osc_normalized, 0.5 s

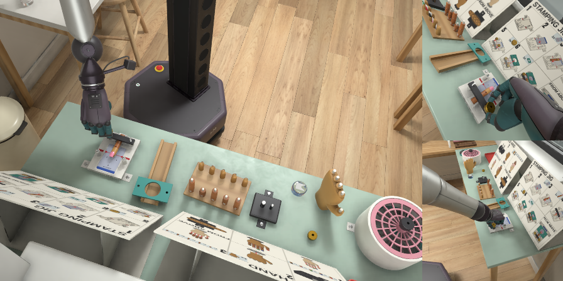R 551 261 54, 0 0 -100, 65 76 1, 9, tips 11 29 124, 19 62 125, 6 45 69, -10 42 62, -21 41 56. Base. Camera 848 812 942, -45 -30 -84, -64 76 7

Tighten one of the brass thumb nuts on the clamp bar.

[0.000, 0.000, 0.000, 0.000, 0.000, 0.000, 0.66, 0.004, -0.096, 0.012, -0.019, 0.089, 0.017, 0.000, 0.000, 0.000, 0.000, 0.000, 0.000, 0.000, 0.000, 0.000, 0.000, 0.000, 0.000]
